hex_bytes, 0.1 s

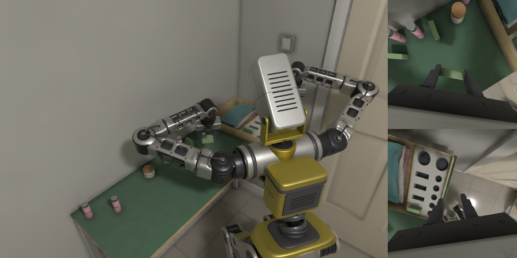R 443 704 1214, 3 98 17, 98 0 -21, 40. L 18 753 1049, -2 94 34, 100 0 8, 53. Base. Camera 886, -3 56 83, 100 6 0

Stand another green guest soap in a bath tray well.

800800800800800800A3E8938FA8487B58118C7902800800800
